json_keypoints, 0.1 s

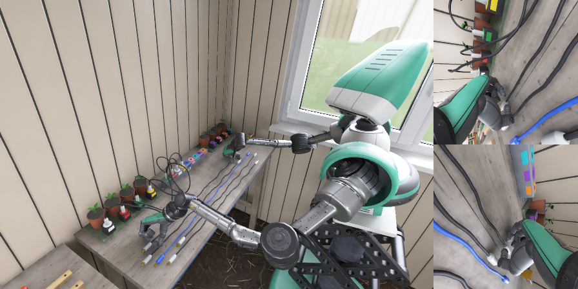R 613 -128 5, -15 -59 -79, 98 2 -20, 8, tips 17 29 105, 18 62 107, 6 43 74, -10 40 66, -21 39 59. L 608 533 4, -7 59 -81, -100 1 9, 10, tips 17 -28 106, 18 -64 107, 6 -43 74, -10 -40 65, -21 -39 59. Base. Camera 148 883 734, 43 -75 -50, -86 -52 3
{"right": {"points": [631.0, -57.5, 100.3, 598.9, -128.2, 7.7, 626.6, -127.7, 2.1], "thumb": [17.2, 29.5, 105.3], "index": [18.0, 62.2, 106.6], "middle": [6.3, 43.1, 73.7], "ring": [-10.0, 40.2, 65.6], "little": [-21.0, 39.3, 59.4]}, "left": {"points": [615.9, 463.0, 100.5, 592.4, 533.5, 5.0, 622.8, 533.3, 2.3], "thumb": [17.1, -28.1, 106.0], "index": [17.7, -63.7, 107.1], "middle": [6.4, -43.5, 73.9], "ring": [-9.8, -39.9, 65.4], "little": [-21.5, -38.9, 59.1]}, "base": [0.0, 0.0, 0.000]}

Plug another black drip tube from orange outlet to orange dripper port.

{"right": {"points": [631.1, -57.1, 95.4, 603.9, -127.5, 1.5, 627.1, -127.1, -2.6], "thumb": [18.2, 33.5, 104.3], "index": [19.0, 58.2, 105.6], "middle": [6.3, 43.1, 72.7], "ring": [-10.0, 40.2, 64.6], "little": [-21.2, 39.6, 58.9]}, "left": {"points": [615.6, 462.8, 95.8, 593.5, 533.4, 0.3, 621.5, 533.2, -2.2], "thumb": [17.1, -31.1, 107.0], "index": [17.5, -62.8, 107.6], "middle": [5.4, -43.5, 74.1], "ring": [-9.8, -39.9, 66.6], "little": [-21.5, -38.9, 60.1]}, "base": [0.0, 0.1, 0.000]}
